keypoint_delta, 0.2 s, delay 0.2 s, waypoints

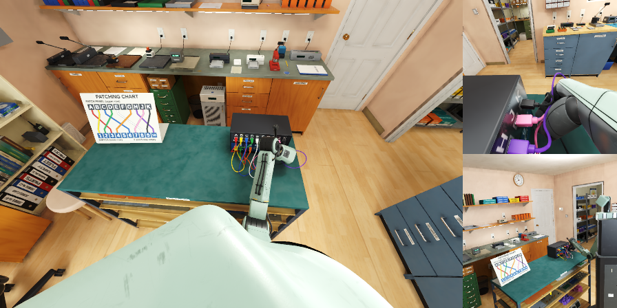R 284 683 548, 2 79 61, 94 20 -29, 0, tips 16 44 148, 22 71 150, 9 54 76, -13 52 68. Base. Head 59 52. Camera 1606, 0 79 62, 100 0 0

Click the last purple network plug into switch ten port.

R498501505496501501505502498t504513496i502486496m500500500r500500500 B500500500 E500500
